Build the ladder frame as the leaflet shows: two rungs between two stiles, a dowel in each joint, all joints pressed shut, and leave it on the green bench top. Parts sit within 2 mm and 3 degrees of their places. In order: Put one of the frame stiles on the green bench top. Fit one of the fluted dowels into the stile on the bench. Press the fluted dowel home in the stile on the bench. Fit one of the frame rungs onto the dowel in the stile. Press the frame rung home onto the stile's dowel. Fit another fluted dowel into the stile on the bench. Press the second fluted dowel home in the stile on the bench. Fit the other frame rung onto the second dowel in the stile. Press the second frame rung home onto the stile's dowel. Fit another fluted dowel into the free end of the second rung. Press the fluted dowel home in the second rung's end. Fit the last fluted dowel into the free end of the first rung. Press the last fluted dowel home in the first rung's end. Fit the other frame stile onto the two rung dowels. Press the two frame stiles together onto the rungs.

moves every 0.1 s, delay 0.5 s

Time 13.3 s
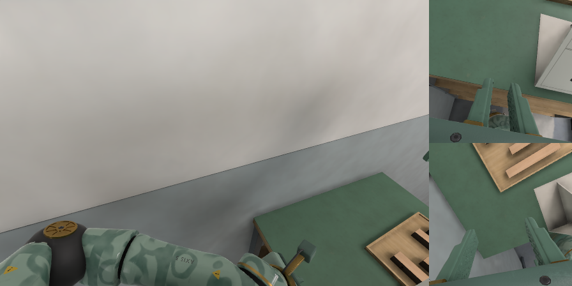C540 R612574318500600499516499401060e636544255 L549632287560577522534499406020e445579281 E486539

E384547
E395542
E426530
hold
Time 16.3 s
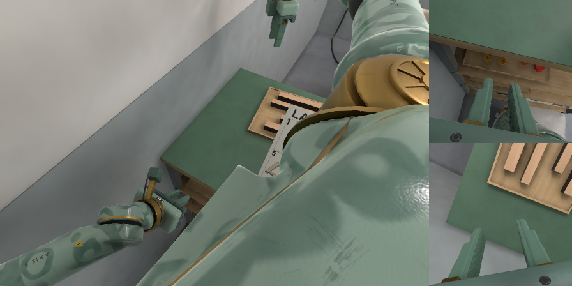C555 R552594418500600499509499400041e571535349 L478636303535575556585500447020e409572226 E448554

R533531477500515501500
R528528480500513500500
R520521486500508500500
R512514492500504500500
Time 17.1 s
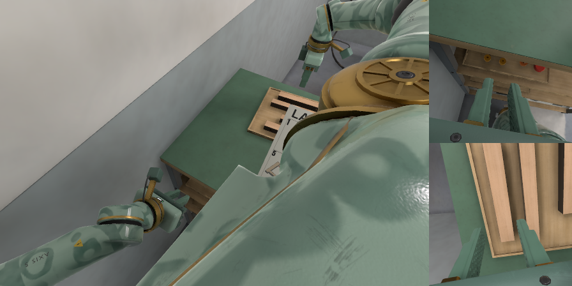C555 R583625403500600500457500410041e587537339 L478636303535575556585500447020e409572227 E448554

hold
hold
hold
R499500501
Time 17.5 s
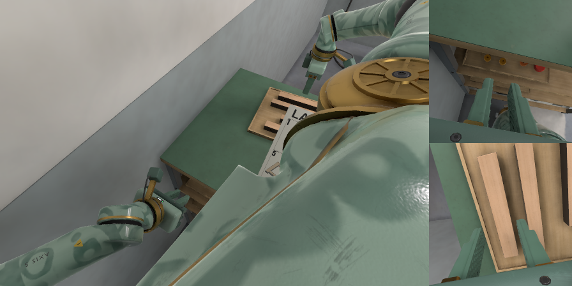C555 R585628402500600501455501411041e588537338 L478636303535575556585500447020e409572227 E448554

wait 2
R500499499
hold
R500501499
R500506500
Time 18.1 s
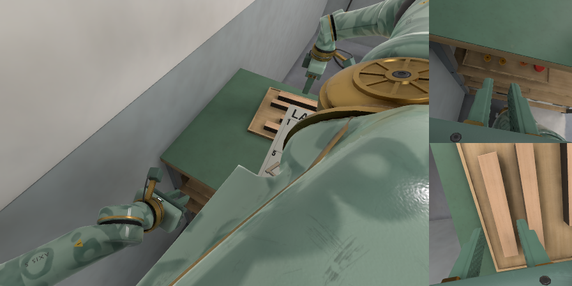C555 R585628402500600500455500411041e587537339 L478636303535575556585500447020e409572226 E448554

R501512499
R501518499
R501522499
R501524499
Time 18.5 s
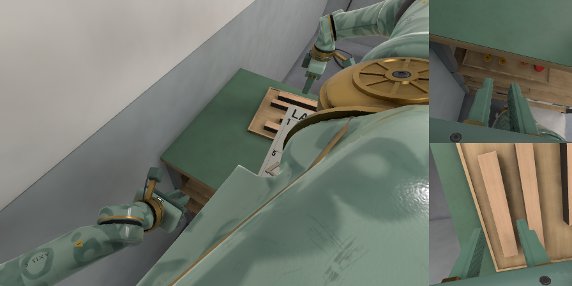C555 R585628402500600500455501411041e587537339 L478636303535575556585500447020e409572227 E448554

R500522499
R500519499
R500515500
R500510500
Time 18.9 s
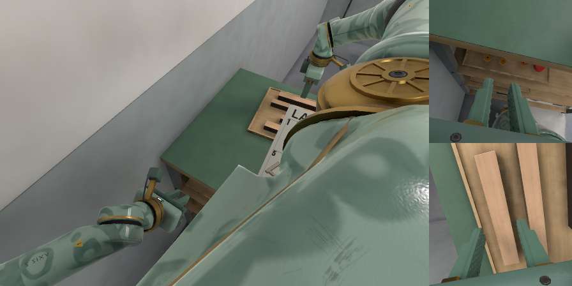C555 R585635402500600500455500411041e583540341 L478636303535575556585500447020e409572226 E448554

R500506500
hold
R500500499500500499460
R501499499
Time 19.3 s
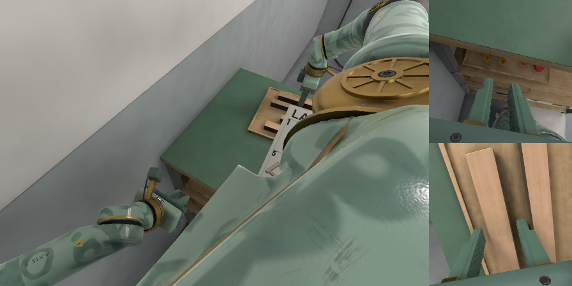C555 R585644402500600500455500411041e578544344 L478636303535575556585500447020e409572226 E448554

hold
R500499500
hold
hold
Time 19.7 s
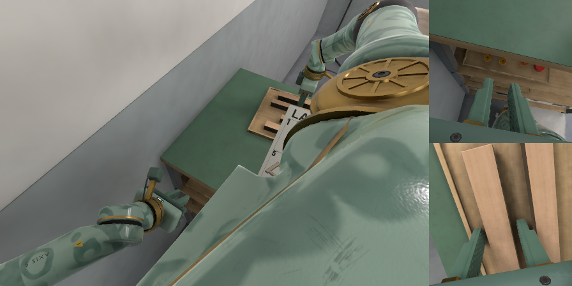C555 R585646401501600500455501411041e577546345 L478636303535575556585500447020e409572226 E448554

hold
hold
R500497500
R500493500
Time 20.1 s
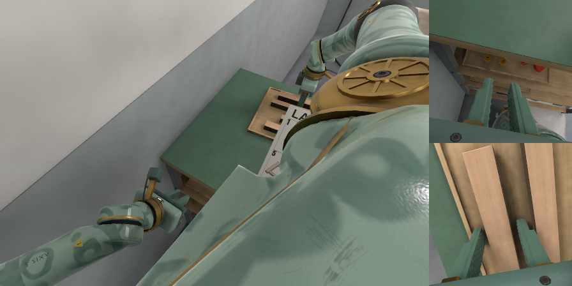C555 R585645402501600500455501411027e577545345 L478636303535575556585500447020e409572226 E448554

R499485499
R498477499500499501500
R491475498500494501500
R481479496500488500500
R469486495500482500500
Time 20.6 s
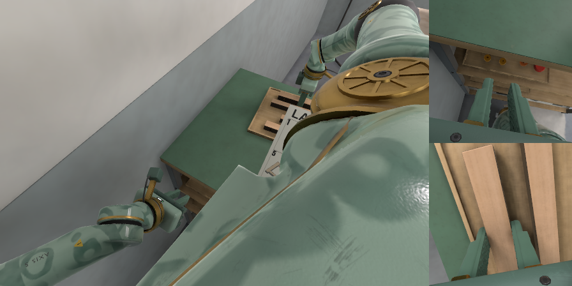C555 R585644402501600500455501411027e578545345 L478636303535575556585500447020e409572226 E448554

R461494493499476500500
R458500491499473500500
R457502490500472500500
R459501488500472501500
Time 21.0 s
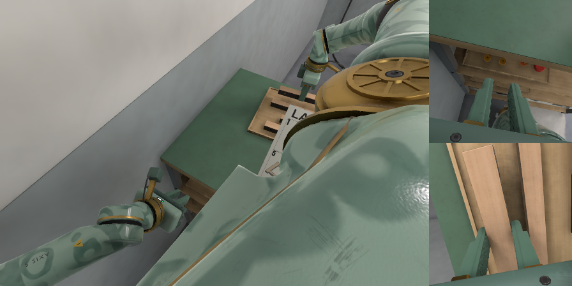C555 R581635401501600501463501407027e584539341 L478636303535575556585500447020e409572227 E448554

R460501486500471501500
R461501484499472500500
R461502483499472500500
R463502483500472500500
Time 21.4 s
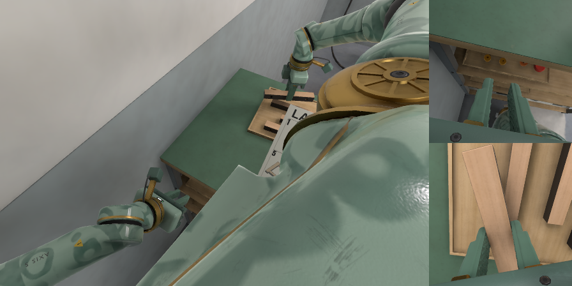C555 R565634398501600501499501400027e584538341 L478636303535575556585500447020e409572226 E448554

R464501481500471500500
R465501479500472500500
R466501479499472500500
R468501478499472500500
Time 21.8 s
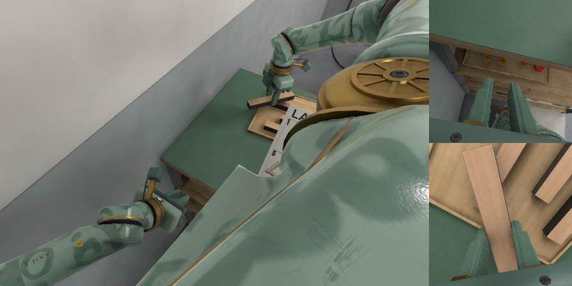C555 R550635392500600500535500406027e583539342 L478636303535575556585500447020e409572226 E448554

R469501477500472501500
R470501475500472501500
R470501473500472500500e487501508
R470501472500472500500
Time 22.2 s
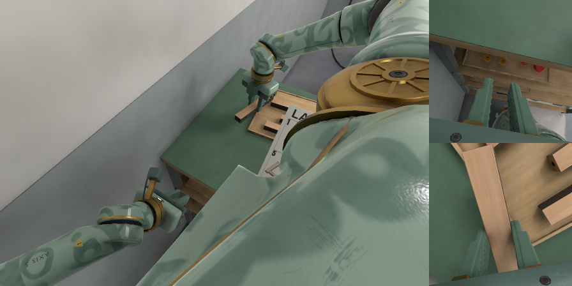C555 R533636383500600500574500432027e579540344 L478636303535575556585500447020e409572227 E448554

R471501472500473500500
R474502470499473500500
R475501469499472500500
R475501467500471500500
